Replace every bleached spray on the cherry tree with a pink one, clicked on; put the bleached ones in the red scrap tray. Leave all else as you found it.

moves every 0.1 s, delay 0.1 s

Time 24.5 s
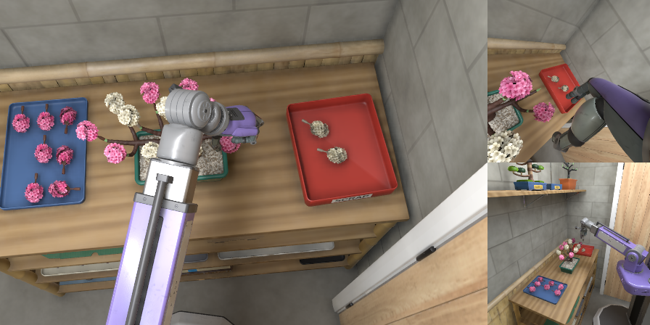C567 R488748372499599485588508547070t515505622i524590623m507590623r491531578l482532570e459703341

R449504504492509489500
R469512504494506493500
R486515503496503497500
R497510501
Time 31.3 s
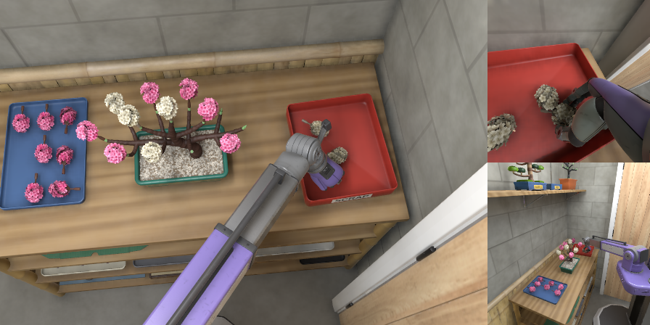C567 R555820385494589546577534446040t515516622i524571623m507572623r492528564l483531557e521763353

Rt500499500r499500500
Ri500501500m500501500r500500499
R499499500t500499500i500501500m500501500r500500499
Rt500499500i500501500m500501500
Rt500495500i500505500m500505500r500500501
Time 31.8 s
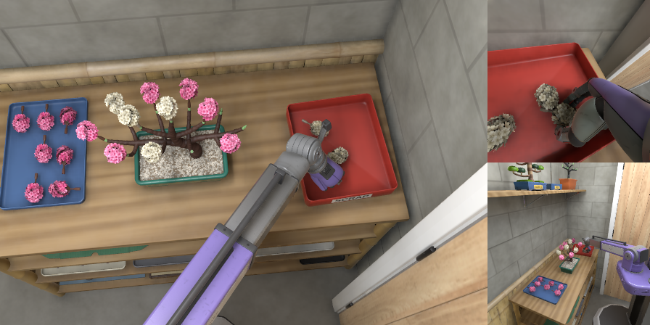C567 R555821385494589546577534446044t515514622i524574623m507574623r492528565l483531557e521764354

R500498500t500493500i500510500m500509500r500501506l500500502
R500491499t500491500i500513500m500512500l500500509
R499481497500499500500t500491500i500513499m500512499l499500507
R496467496497497499500t500494500i500508499r499502508l499501507
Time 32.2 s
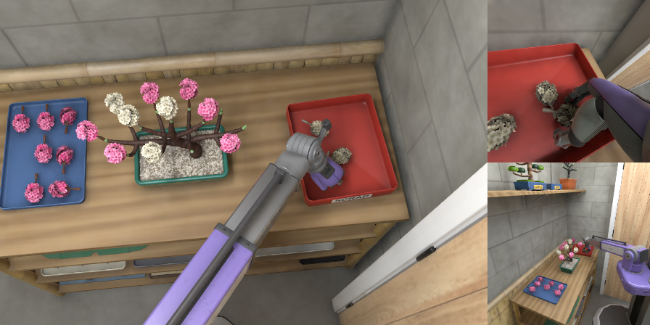C567 R555819385493589546577533446063t515506622i524585623m507584623r492529570l483531561e521761353

R492455497494494498500t500498500r499501503
R484444502489489496500t500501500r499501503
R476438506485485495500t500503500r500501503l500501505
R469436509483483494500t500502500r500501503
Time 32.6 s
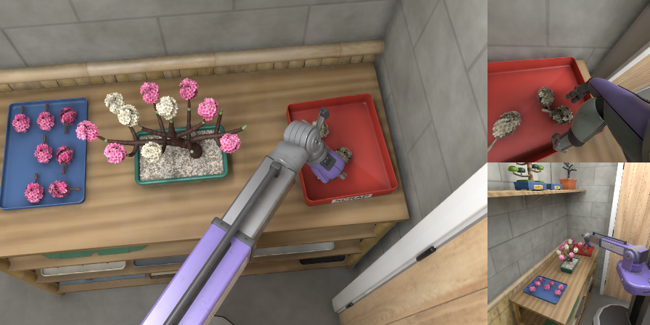C567 R551800384492593535584525452072t515503622i524590622m507590623r491530575l482532566e515743356

R466436510483483494500
R463438511484483494500
R460440512485483495500
R456442512485483496500
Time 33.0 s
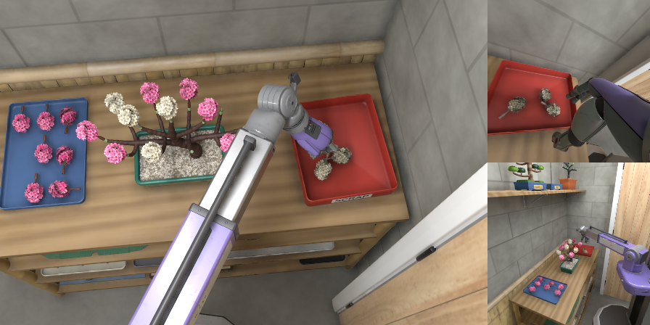C567 R539778387495599514594510466071t515505622i524590622m507590623r491531578l482532570e504728363

R454444511486484496500
R452447511487484496500
R449449511487484496500
R445452511487483497500
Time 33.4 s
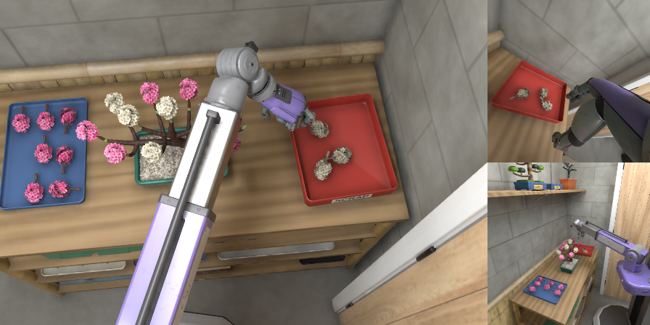C567 R519754391501600492599499490071t515505622i524590622m507590623r491531578l482532570e481707371

R443456510487483497500
R440460509487483497500
R438464509487482497500
R434471508486481497500
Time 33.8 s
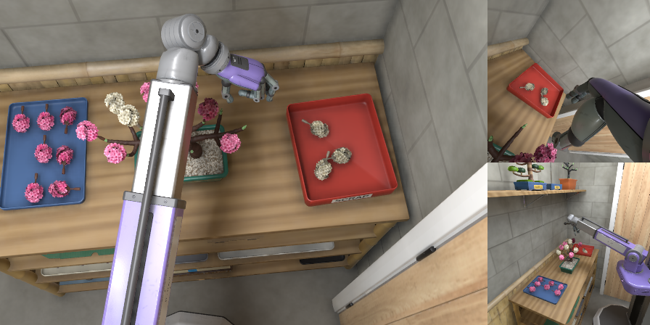C567 R496736394509597476599494514071t515505622i524590622m507590623r491531578l482532570e459695376

R431478506485480497500
R429489504485479497500
R430500502484479497500
R441512499485481497500
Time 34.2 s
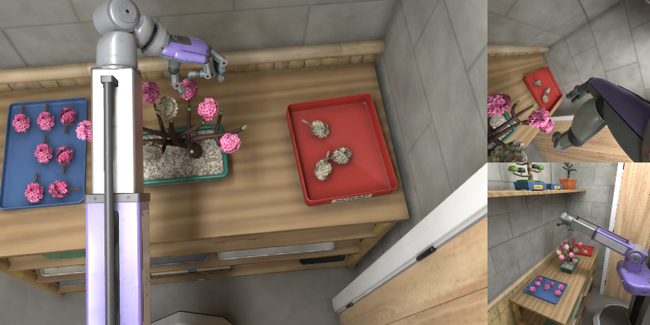C567 R469729396523589462591495542071t515505622i524590622m507590623r491531578l482532570e433692377

R456519497487485497500
R476521496491490499500
R491517496496496500500
R500510497
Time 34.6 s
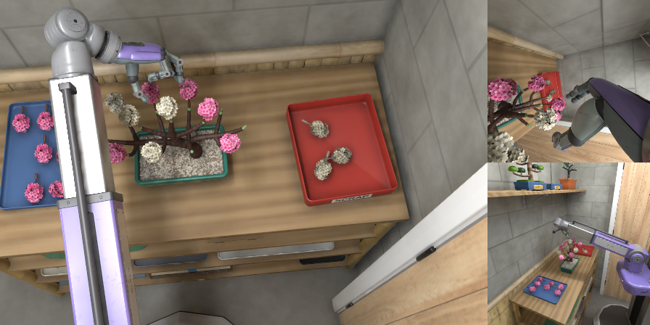C567 R454736395534581453581500558071t515505622i524590622m507590623r491531578l482532570e421700376

hold
hold
hold
hold
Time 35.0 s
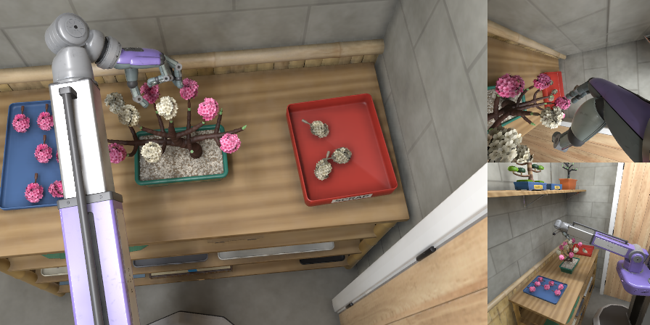C567 R454737395534582453581500558071t515505622i524590622m507590623r491531578l482532570e421701376

hold
hold
R501499499
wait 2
R503508497t500503500i500493501m499496501
R505517495t500505500i500492500m499495500
R506521493m500495500
R505520494501501500500i500496500m500495500
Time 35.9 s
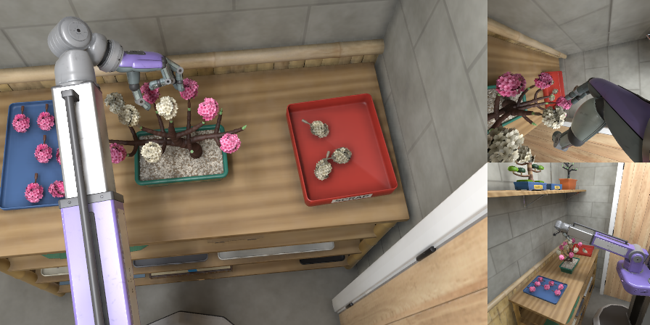C567 R456742394534582453581500558062t515508622i524584623m506586623r491531578l482532570e423706374

R504515495t500502500i500495500m500495500
R502510496t500502500i500494500m500495500
R501504498t500503500m500495500
Rt500504500i500495500m500495500
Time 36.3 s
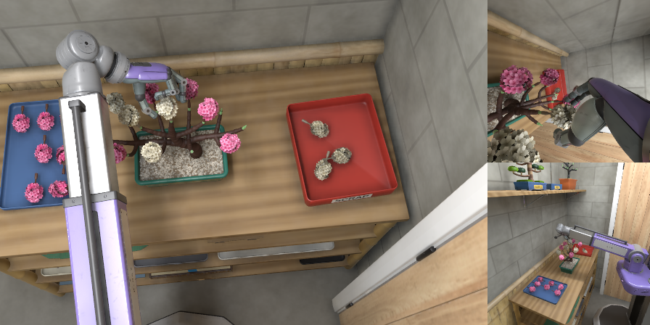C567 R457747392533582453582499558054t515511622i524578623m506581623r491531578l482532570e423710373

Rt500505500i500495500m500495500
Rt500505500m500495500
Rt500504500i500496500m500495500
Rt500499500i500501500m500495500
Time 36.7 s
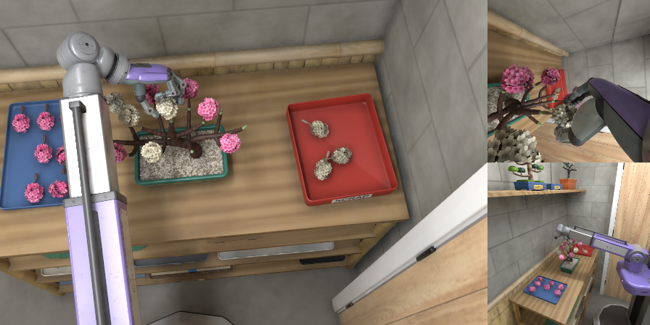C567 R457747392533582453582500558044t515515622i524573623m506575623r491531578l482532570e423710373

Rm500495500
Rt500509499i499496500m500497499
Rt502526494i498487498m500489496r500499496l501500498
Rt504539486i498480495m499481492l501499496
Rt504541483i498479494m499479491r500499496l502499496
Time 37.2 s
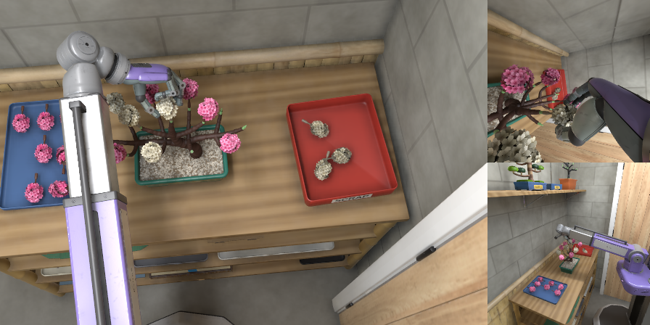C567 R457747392533582453582500558040t515517622i524572623m506572623r491531577l482532569e423710373

Rt504542483i498477494m499477491r500499496l502499496
Rr500499496l502500496
Rr500499496l501499496
R501497499r500499496l501499496
R501493499r500499496l500499496
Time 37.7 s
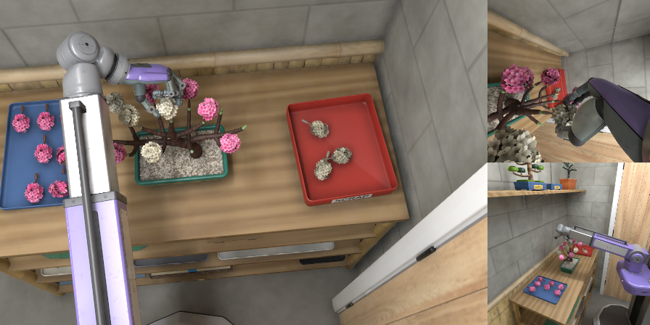C567 R457747392533582453582500557039t515518622i525571623m507572623r492529571l484530561e423709373

R501487499
R500482499r500499496
R500485500r500500496l500501499
R500488500
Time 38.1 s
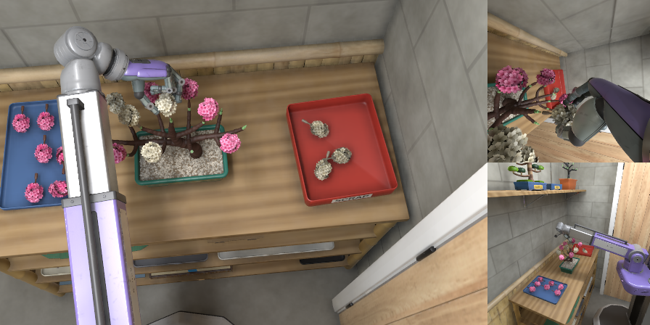C567 R457743392533582453582500557039t515518622i525571623m507572623r492528568l483530558e423706373

R501493499t505542482r500500496l500501499
R501497499
hold
hold
R508496508500499502500t504535488i497482496m499482494r500500498
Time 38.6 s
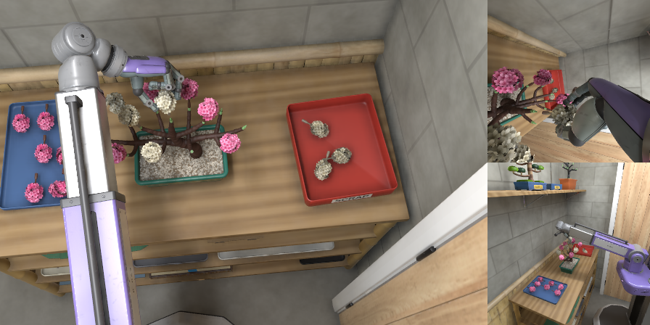C567 R457741392533582453582500558039t515518622i525571623m507572623r492528565l483531557e423704373

R518492517500498504500t504530490i497484497m499485495
R532488527502497506500t503526492i497486497m499487496
R543487531505496509500t503523493i498487497m499488496
R554491532508495512500t502521494i499488497
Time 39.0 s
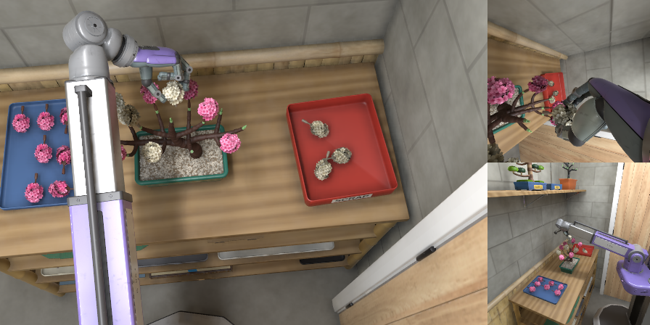C567 R465738400529584455580504560039t516518622i524572623m507572623r492528564l483531557e435698380

R562498529510495513500t502520495i499489498
R566509523511495514500t501519496m499490497
R567520518512496514500t501519496i499490499
R564530514512497513500t500518496
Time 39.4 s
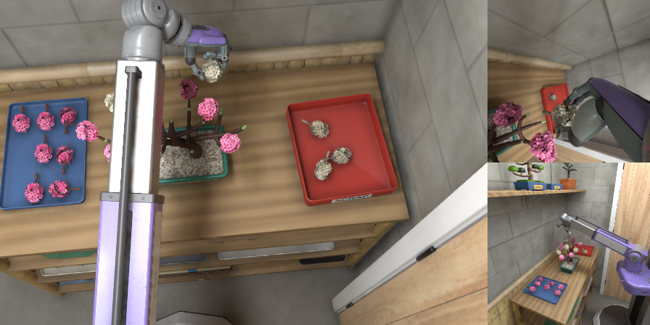C567 R489739412515593468574511566040t516517622i524572623m506572623r492528564l483531557e464696383

R561536511511497512500m500491497
R560542509511498512500i499491498
R559544508511499511500
R557546507511500510500m500492498
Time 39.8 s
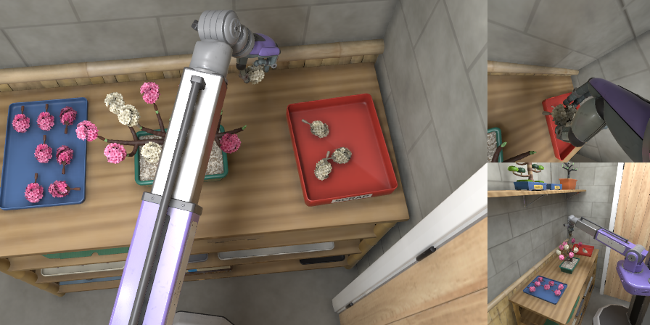C567 R512754417500598482570513570040t515516622i524571623m506571623r492528564l483531557e492708380

R555548506511500510500t501518497
R555549504512501509500
R554549502512502508500
R552550501513503507500
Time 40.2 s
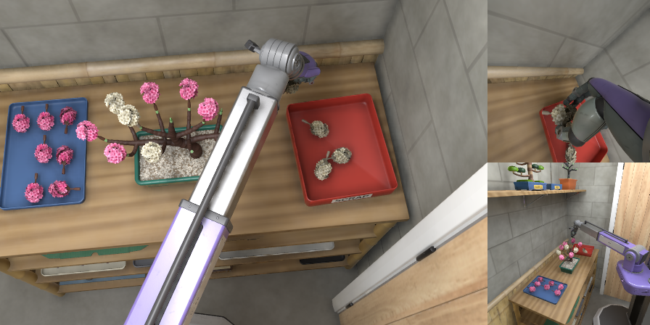C567 R534773420486599496569512571040t515516622i524571623m506572623r492528564l483531557e516725377

R551551500513504506500
R551552498513506505500
R551552496513506504500
R548553494512507504500
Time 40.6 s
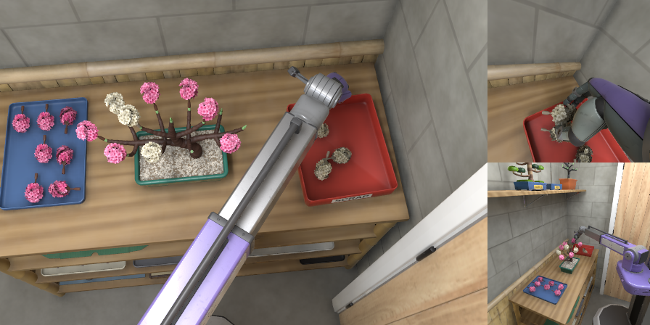C567 R554793421478597514572507569040t515516622i524571623m506572623r492528564l483531557e536746371

R545552492511507503500
R534547491508506502500
R523540490505504500500
R512530492
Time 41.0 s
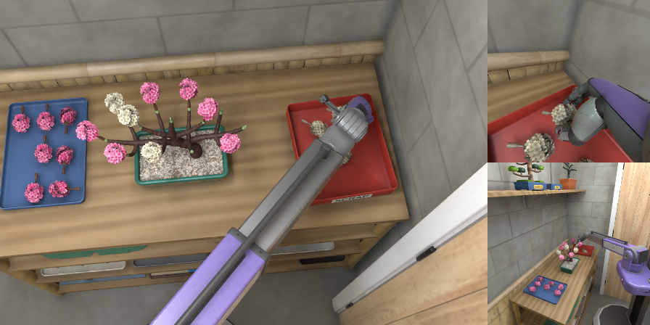C567 R571813419476593528577501563040t515516622i524571623m506572623r492528564l483531557e548765365

R506520493
R503509496
R500504498500500500500
hold
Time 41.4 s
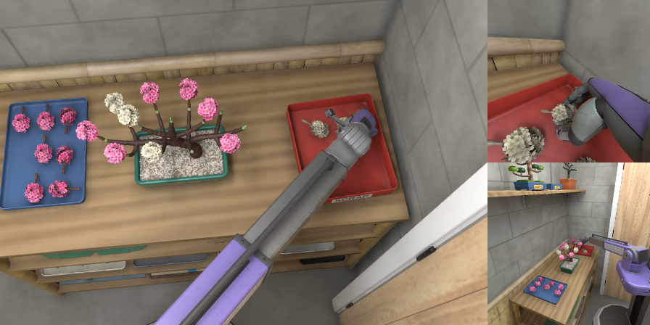C567 R573820417477593529578500563040t515516622i524571623m506572623r492528564l483531557e550770363

hold
Rt500513497i499494499m500493498
Rt500504500i500498500m500498500r500500499
Rt500499500i500501500m500501500r500500501
Rr499500500
Rt500499500i500501500m500501500r500500499
Ri500501500m500501500r500500499
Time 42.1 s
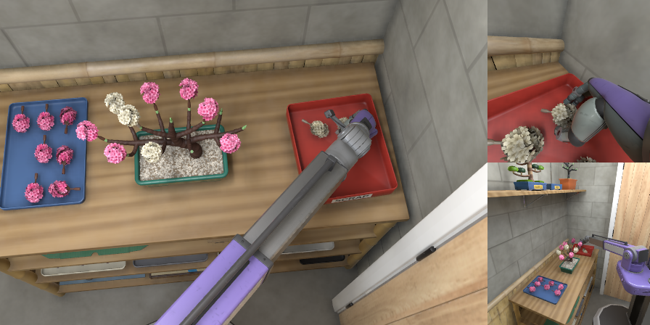C567 R573820417476593529578500563044t515515622i524573623m507573623r492528565l483531557e550770363

Rt500497500i500503500m500503500
R500497499t500494499i500507500m500508499r500500503l500500503
R500490498t500493499i500511500m500512499l500500505
R500481497t500492500i500513500m500513500r499502509l500501510
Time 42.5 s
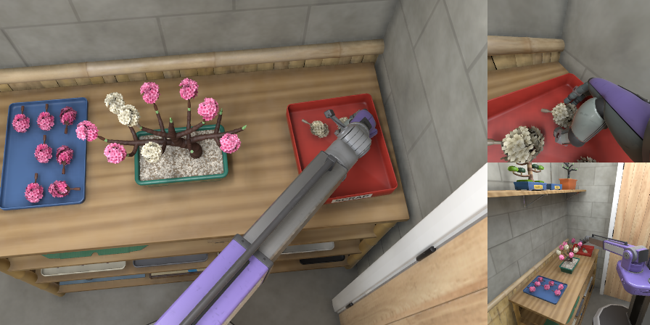C567 R573820417477593529578500563052t516511622i524578623m507578623r492528566l483531558e550770363

R497468495499500500500i500510500m500510500l500500506
R492457493498500499500t500497500r499501505
R480447490494499497500t499500500r500501503l500500505
R469442487491499495500r500501503
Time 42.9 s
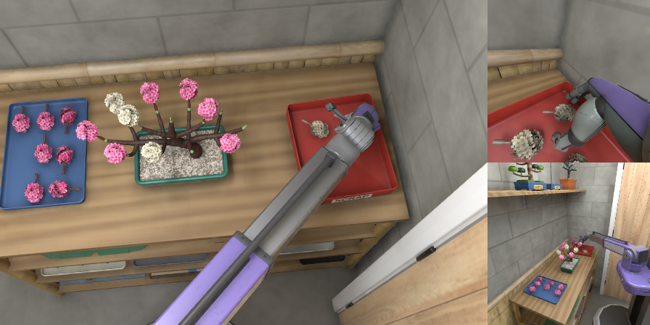C567 R570804414478594526578501563070t515505622i524590623m507590623r491530575l482531565e546755362

R460441485489500493500r500501503
R456443485489500493500l500501502
R453446485489500492500l500501502
R452447484490501492500
